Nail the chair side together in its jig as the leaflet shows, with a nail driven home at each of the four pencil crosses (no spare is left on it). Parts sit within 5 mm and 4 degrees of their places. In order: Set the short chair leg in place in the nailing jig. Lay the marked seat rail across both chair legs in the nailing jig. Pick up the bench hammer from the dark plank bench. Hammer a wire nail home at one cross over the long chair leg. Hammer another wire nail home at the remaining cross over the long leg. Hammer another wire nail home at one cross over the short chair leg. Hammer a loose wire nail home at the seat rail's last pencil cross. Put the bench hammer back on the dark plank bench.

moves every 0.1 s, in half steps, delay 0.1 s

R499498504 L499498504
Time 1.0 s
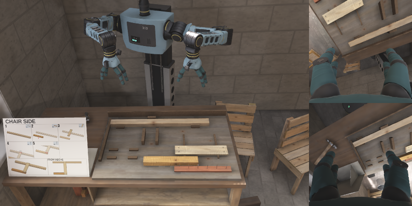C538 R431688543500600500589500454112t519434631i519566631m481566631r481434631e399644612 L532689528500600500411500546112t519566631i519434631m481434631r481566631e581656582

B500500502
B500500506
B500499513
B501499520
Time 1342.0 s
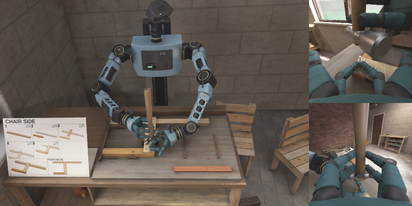C538 R476728479577499436436498423016t519484630i519516631m481517631r481483630e400734584 L476752480407512464464500593112t519592615i519408615m481491632r481507632e558711561

R497542497
R498446496
R497428497
R497446500
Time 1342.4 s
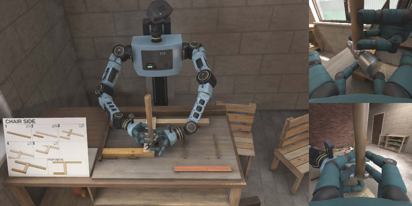C538 R476732478577499436436498423016t519484630i519516631m481517631r481483630e401735583 L476752480407512464464500593112t519592615i519408615m481491632r481507632e558711561

R499480504
hold
hold
hold
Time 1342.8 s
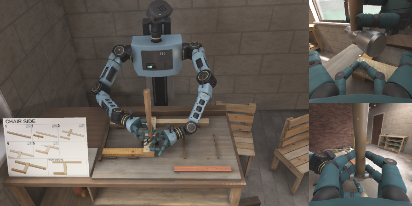C538 R475728478577499436436498423016t519484630i519516631m481517631r481483630e400734583 L476752480407512464464500593112t519592615i519408615m481491632r481507632e558711561

R500496506
R499496507
R498496509
R498498509
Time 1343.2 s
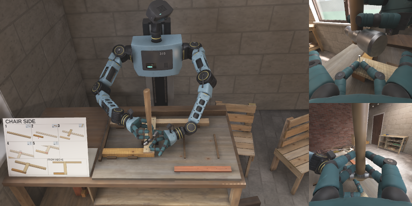C538 R475728479577499436436499423016t519484630i519516631m481517631r481483630e400734584 L476752480407512464464500593112t519592615i519408615m481491632r481507632e558711561

hold
hold
hold
R500554503e523528507
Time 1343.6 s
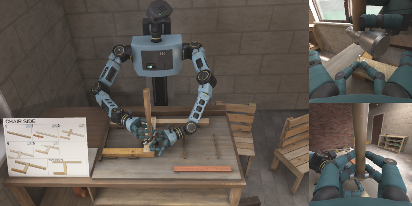C538 R475728479577499436436498423016t519484630i519516631m481517631r481483630e400734584 L476752480407512464464500593112t519592615i519408615m481491632r481507632e558711561

R500592503e539550513
R502540501e519522503
R502446501
R502430501
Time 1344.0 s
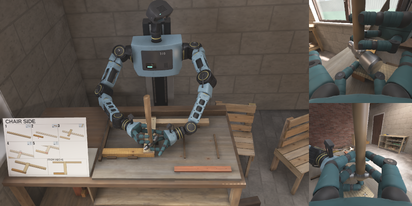C538 R475737479577498436436498423016t519484630i519516631m481517630r481483630e403739585 L476752480407512464464500593112t519592615i519408615m481491632r481507632e558711561

R500446503
Lm500501499r500502499
Lm500502498r500504499
R500496503 Lm500501498r500506499
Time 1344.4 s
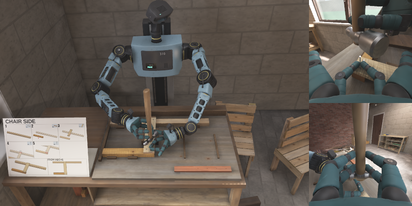C538 R475728479577499436436498423016t519484630i519516631m481517630r481483630e399733584 L476752480407512464464500593112t519592615i519408615m481491632r481507632e558711561

Lm500494499r500506499
Lm500494499r500507500
Lm500491500
Lm500494501
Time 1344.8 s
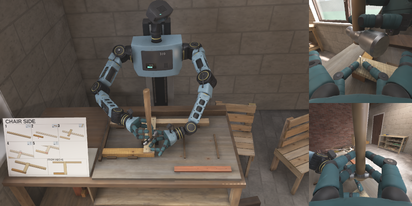C538 R475728479577499436436498423016t519484630i519516631m481517630r481483630e399734584 L476752480407512464464500593112t519592615i519408615m481487630r481515631e558711561

Lm500497501
hold
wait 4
L503496505
L506496505
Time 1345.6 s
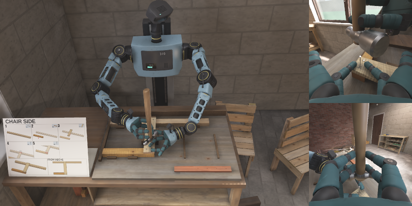C538 R475728479577499436436498423016t519484630i519516631m481517630r481483630e399734584 L476752480407512464464500593112t519592615i519408615m481483631r481517631e558711561

L512494508
L516492509
R500494503 L522490514
R500492503500498500500 L530488515
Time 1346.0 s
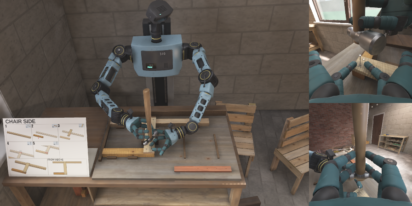C538 R475728479577499436436499423016t519484630i519516631m481517630r481483630e399734584 L479752481407512464464500593112t519592615i519408615m481483631r481517631e562710562

R502488501500494500500 L538488520
R503484503500490500500 L547486522
R502482501500490500500 L553486524
R500486503500492500500 L557484525
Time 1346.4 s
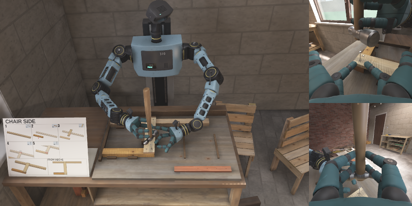C538 R475727479579499439439499421016t519484630i519516631m481517630r481483630e400733583 L485750483408512464464500593112t519592615i519408615m481483631r481517631e568707563

R500490503 L559486527
L559488527
L551490523
L538492517
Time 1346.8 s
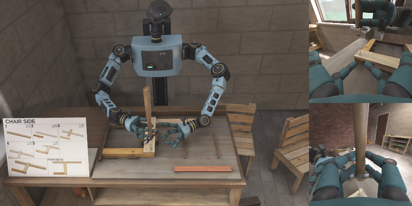C538 R475726479581499442442499419016t519484630i519516631m481517630r481483630e400732582 L496748488408512464464500593112t519592615i519408615m481483631r481517631e578704566

L522494511
hold
hold
hold
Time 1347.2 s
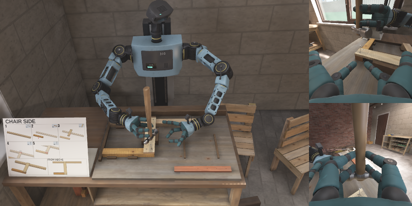C538 R475726479581499441441499419016t519484630i519516631m481517630r481483630e401732582 L500747489407512464464500593112t519592615i519408615m481483631r481517631e582703568

hold
hold
hold
L499498502
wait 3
R495444506494500492500
R492422509490500487500
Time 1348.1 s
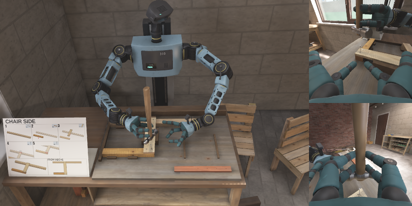C538 R475725479581499441441499419016t519484630i519516631m481517630r481483630e400732582 L500747489407512464464500593112t519592615i519408615m481483631r481517631e582703568

R497542503498500499500e522524505
R507674498510500513500e546552511
R504576501505500507500t499524488i501462476m501463477r501537476e520524504
R496400507493500489500e484474491
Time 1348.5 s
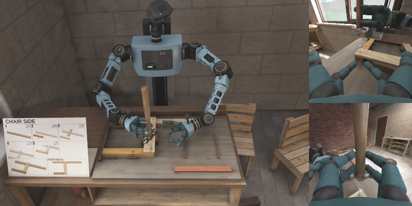C538 R475736479581500442442499419016t519484630i519516631m481517630r481483630e404737583 L500747489407512464464500593112t519592615i519408615m481483631r481517631e582703568

R498454506495500496500e493488496
R505610504507500511500e531528503
R503556503505500504500e517518502
R496392505493500489500e482472490
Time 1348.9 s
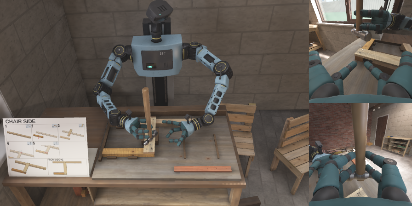C538 R475733479581498441441498419016t518484630i519516631m481517631r481483630e403736583 L500747489407512464464500593112t519592615i519408615m481483631r481517631e582703568

R496452505498500496500e491486495
R503602505507500511500e529524503
R503550505505500504500e516516503
R496390507492500488500e482472490
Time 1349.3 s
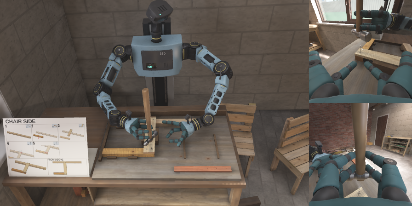C538 R475737479581500441441499419016t518484630i519516631m481517631r481483630e405737584 L500747489407512464464500593112t519592615i519408615m481483631r481517631e582703568

R497452503497500495500e491488495
R503604503507498511500e530524502
R502550504503498505500e516516503
R496390507493500489500e482472490
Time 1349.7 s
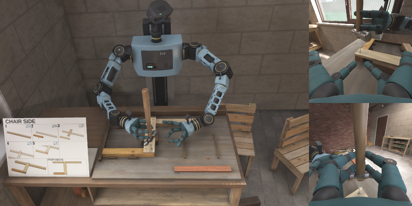C538 R475733479581498442442499419016t518484630i519516631m481517631r481483630e404736583 L500747489407512464464500593112t519592615i519408615m481483631r481517631e582703568

R499452504498500496500e491488498
R505604504507500511500e529524503
R502550504502500504500e514514502
R495390506491500489500e481472492
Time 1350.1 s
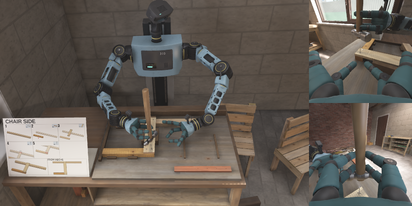C538 R475733479581499442442499419016t518484630i519516631m481517631r481483630e404737583 L500747489407512464464500593112t519592615i519408615m481483631r481517631e582703568

R497452503498500496500e491488495
R505604504509500511500e530526502
R502550504505500504500e514516502
R496390507491500489500e481472492
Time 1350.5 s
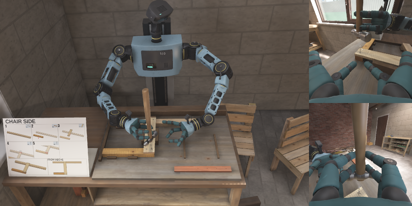C538 R475734479581499442442499419016t518484630i519516631m481517631r481483630e404737583 L500747489407512464464500593112t519592615i519408615m481483631r481517631e582703568

R498452506495500496500e491486495
R505604504507500511500e531524503
R502550504505500504500e514514502
R498392506493500489500e482472490
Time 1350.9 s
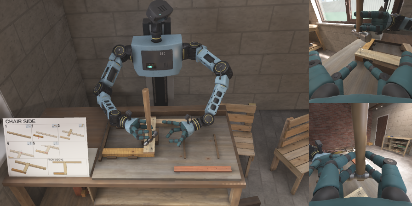C538 R475734479581498441441498419016t518484630i519516631m481517631r481483630e404737583 L500747489407512464464500593112t519592615i519408615m481483631r481517631e582703568

R499452504498500496500e491488495
R505604504507500511500e530526502
R502548504503500505500e514516502
R495390506493500489500e482472490
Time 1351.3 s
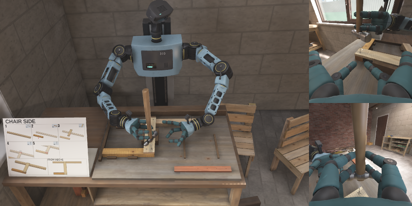C538 R475734479581499441441499419016t518484630i519516631m481517631r481483630e404737583 L500747489407512464464500593112t519592615i519408615m481483631r481517631e582703568

R496452505498500496500e491486495
R505604504507498511500e531524503
R502550504502498504500e516516503
R496392507492500488500e482472490
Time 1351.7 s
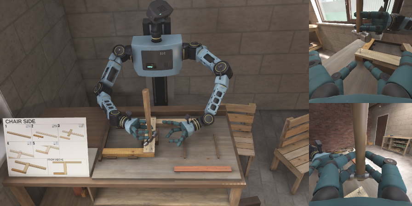C538 R475734479581499442441499419016t518484630i519516631m481517631r481483630e404737583 L500747489407512464464500593112t519592615i519408615m481483631r481517631e582703568

R499452504497500495500e490488497
R505604504507500511500e530524502
R503548503503500505500e516516503
R495390506493500489500e481472492
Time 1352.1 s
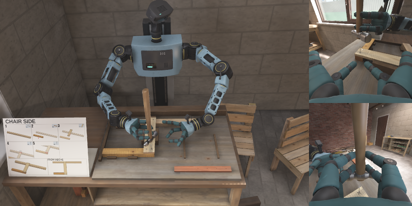C538 R475734479581498442442498419016t518484630i519516631m481517631r481483630e404737583 L500747489407512464464500593112t519592615i519408615m481483631r481517631e582703568

R498452506498500496500e490488497
R505604504507500511500e529524503
R503550503502500504500e514514502
R496392507492500488500e482472490
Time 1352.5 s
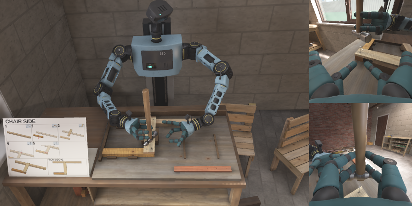C538 R475734479581499441441499419016t518484630i519516631m481517631r481483630e404737583 L500747489407512464464500593112t519592615i519408615m481483631r481517631e582703568

R498452506498500496500e491488495
R505604504508500509500e531524503
R503548503503500505500e516514500
R495390506492500491500e482472490
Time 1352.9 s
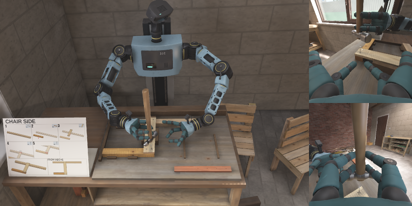C538 R475738479581499441441499419016t518484630i519516631m481517631r481483630e405738584 L500747489407512464464500593112t519592615i519408615m481483631r481517631e582703568

R498452506497500497500e491488495
R505604504508498509500e530524502
R503550503503498503500e518516500
R495376506492500488500e478466489
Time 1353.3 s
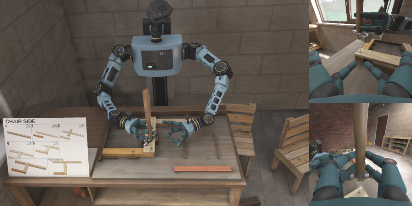C538 R475738479581500442442499419016t518484630i519516631m481517631r481483630e405738583 L500747489407512464464500593112t519592615i519408615m481483631r481517631e582703568

R496358507494500492500e465450486
R503456508503500505500e482468490
R505530504e501494496
R503528500505500507500
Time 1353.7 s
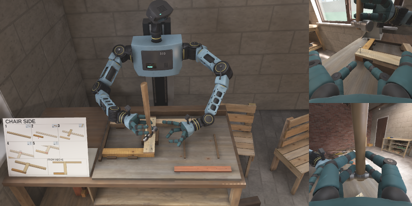C538 R475722479581496442442499419016t518484630i519516631m481517631r481483630e400732582 L500747489407512464464500593112t519592615i519408615m481483631r481517631e582703568

hold
hold
hold
R495448506492500491500
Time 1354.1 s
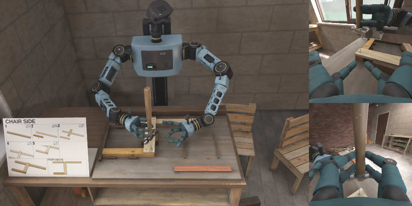C538 R475726479581500442442499419016t518484630i519516631m481517631r481483630e400732582 L500747489407512464464500593112t519592615i519408615m481483631r481517631e582703568

R493430508489500485500
R499552502500500497500
R507678498511500512500e551556512
R503578500505500504500e520524504
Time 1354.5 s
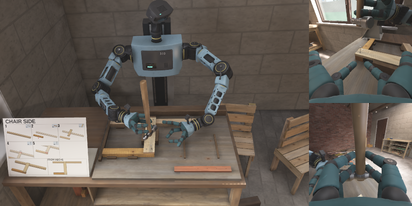C538 R475727479581496442442499419016t518484630i519516631m481517631r481483630e404737583 L500747489407512464464500593112t519592615i519408615m481483631r481517631e582703568

R496400507492500491500
R496454507497500497500
R505608507507500511500
R503554503505500504500e519518503
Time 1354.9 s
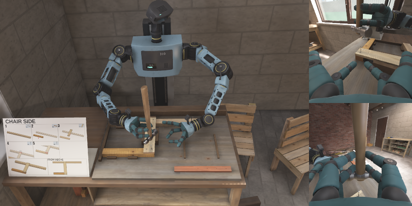C538 R475729479581497442442498419016t518484630i519516631m481517631r481483630e404737583 L500747489407512464464500593112t519592615i519408615m481483631r481517631e582703568

R496394505493500489500t501524488i499463475m499463477r499537476e479470490
R497452503497500497500e488484495
R505604504507500511500e529524503
R503550505503500503500e516516503
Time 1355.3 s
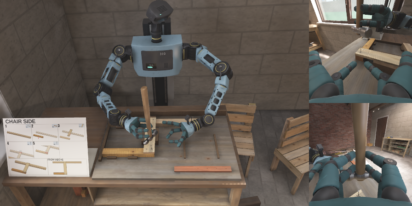C538 R475730479581497442441498419016t519484630i519516631m481517631r481483630e404737583 L500747489407512464464500593112t519592615i519408615m481483631r481517631e582703568

R496392507492500488500e481472492
R498454506497500497500e490488497
R505604504507498511500e530524502
R502548504505500504500e516514500
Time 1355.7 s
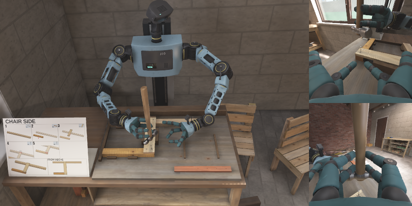C538 R475730479581497441441498419016t519484630i519516631m481517631r481483630e404737583 L500747489407512464464500593112t519592615i519408615m481483631r481517631e582703568

R496390505493500489500e482472490
R499454504497500497500e491488495
R505606504507500511500e530526505
R502548504503500503500e514514502
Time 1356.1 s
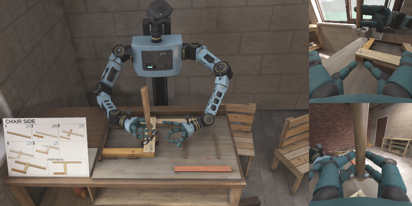C538 R474726479581495442441498419016t519484630i519516631m481517631r481483630e402735583 L500747489407512464464500593112t519592615i519408615m481483631r481517631e582703568

R495390506492500488500e481472492
R498454506497500497500e491488495
R505606504507498511500e531524503
R503548503505500504500e517514502
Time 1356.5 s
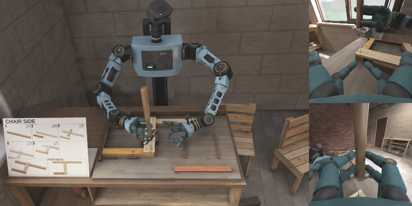C538 R475730479581497441441498419016t519484630i519516631m481517631r481483630e404737583 L500747489407512464464500593112t519592615i519408615m481483631r481517631e582703568

R498390506492500488500e482472490
R499454504497500495500e491490498
R505606504507500511500e530526502
R502550504505500504500e514516502
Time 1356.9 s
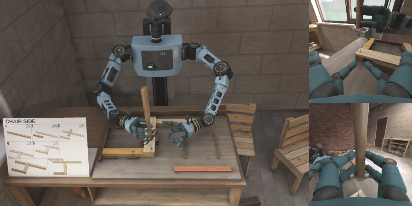C538 R475730479581496442442499419016t519484630i519516631m481517631r481483630e404738583 L500747489407512464464500593112t519592615i519408615m481483631r481517631e582703568

R495390506493500489500e481472492
R496454505497500497500e490488497
R505604504507500511500e531524503
R502550504502500504500e516516503
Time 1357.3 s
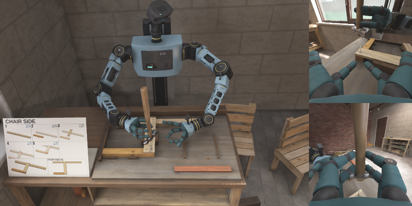C538 R474730479581497441441498419016t519484630i519516631m481517631r481483630e404738584 L500747489407512464464500593112t519592615i519408615m481483631r481517631e582703568

R496390507492500488500e482472490
R499454504498500496500e491488495
R506604502508498509500e531522500
R502550504505500504500
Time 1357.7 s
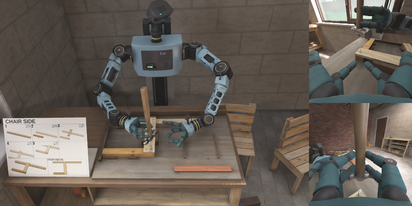C538 R475730479581497441441499419016t519484630i519516631m481517631r481483630e405737583 L500747489407512464464500593112t519592615i519408615m481483631r481517631e582703568

R496390507491500489500
R498454506497500497500
R505604504507500511500e530522502
R500548503505500504500e513510500
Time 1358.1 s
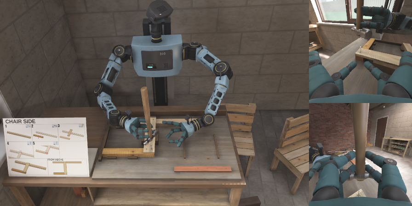C538 R475727479581495442441498419016t519484630i519516631m481517631r481483630e403736583 L500747489407512464464500593112t519592615i519408615m481483631r481517631e582703568

R495388506492500488500e479470490
R497454503497500495500t500525487i500463476r500536478e491490495
R506606502507500511500e531524503
R503550503503500505500e516514503
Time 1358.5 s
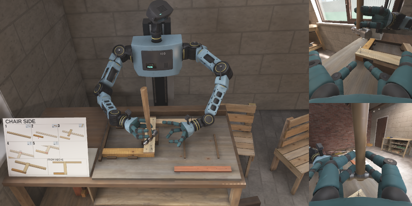C538 R474727479581495441441499419016t519484630i519516631m481517631r481483630e403735583 L500747489407512464464500593112t519592615i519408615m481483631r481517631e582703568

R496390507493500489500e481472492
R498454506497500495500e490490497
R505604504508498509500e531524503
R502550504502500504500e516516500
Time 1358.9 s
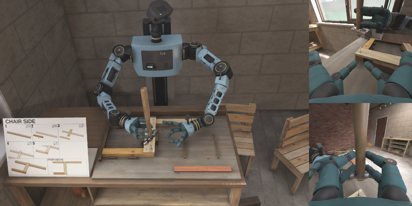C538 R474727479581495441441499419016t519484630i519516631m481517631r481483630e403735583 L500747489407512464464500593112t519592615i519408615m481483631r481517631e582703568

R496390507492500491500e481474492
R498456506497500497500e490488497
R505604504508500509500e530524505
R503550503503500503500e517514502
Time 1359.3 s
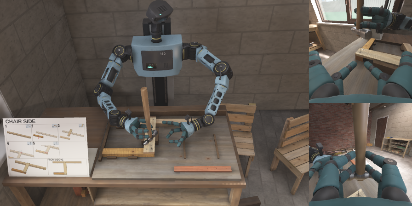C538 R474727479581495441441498419016t519484630i519516631m481517631r481483630e403736583 L500747489407512464464500593112t519592615i519408615m481483631r481517631e582703568

R496372505492500488500e478466486
R496354507494500492500e463450484
R502446507503500505500e479464487
R505522504e498488493
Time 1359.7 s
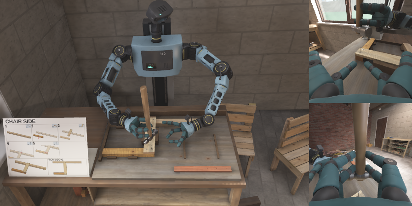C538 R475722479581495441441499419016t519484630i519516631m481517631r481483630e401733582 L500747489407512464464500593112t519592615i519408615m481483631r481517631e582703568

Re504498495
R500506500502498501500
hold
R500496506
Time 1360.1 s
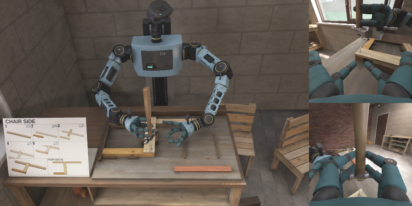C538 R475726479581499442442499419016t519484630i519516631m481517631r481483630e401732582 L500747489407512464464500593112t519592615i519408615m481483631r481517631e582703568

R500490506498500499500
R496458507494500492500
R492448509490500487500
R499570504500500500500
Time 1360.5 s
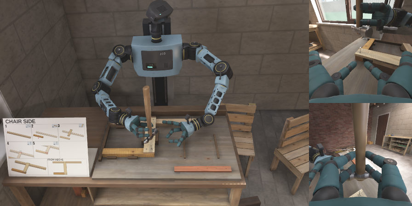C538 R475724479581498442442498419016t519484630i519516631m481517631r481483630e400732582 L500747489407512464464500593112t519592615i519408615m481483631r481517631e582703568

R506686500510500513500
R503576500505502504500e522524505
R496396507493502489500
R498454506497500497500
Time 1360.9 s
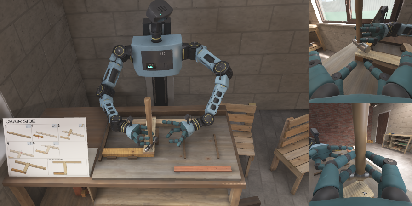C538 R475736479581498442442499419016t519484630i519516631m481517631r481483630e403737584 L500747489407512464464500593112t519592615i519408615m481483631r481517631e582703568

R505604504507500511500
R503550503505500504500e516514500
R498390506493500489500e478468489
R499454504497500497500e487484494
